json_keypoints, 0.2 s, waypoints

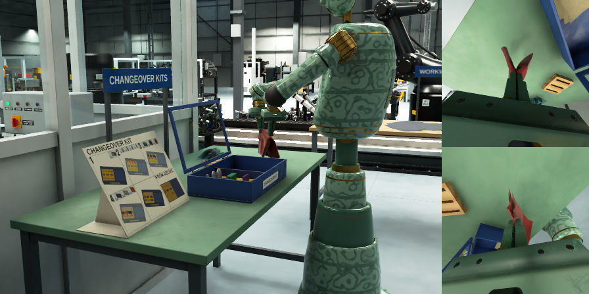R 434 -156 179, -15 21 -96, -83 -56 1, 3. L 364 -58 182, 14 -21 -97, 83 56 0, 2. Base. Camera -100 2101 504, 31 -93 -17, -95 -32 -1
{"right": {"points": [452.8, -181.6, 294.6, 444.0, -149.4, 178.8, 424.7, -162.5, 178.9]}, "left": {"points": [346.7, -33.6, 298.1, 373.0, -52.4, 182.1, 354.9, -64.5, 182.0]}, "base": [0.0, 0.0, 0.000]}

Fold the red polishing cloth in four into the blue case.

{"right": {"points": [452.0, -184.4, 302.2, 447.7, -151.5, 186.3, 427.4, -161.1, 186.5]}, "left": {"points": [368.9, -21.2, 304.7, 392.1, -43.6, 188.6, 372.9, -52.9, 188.6]}}
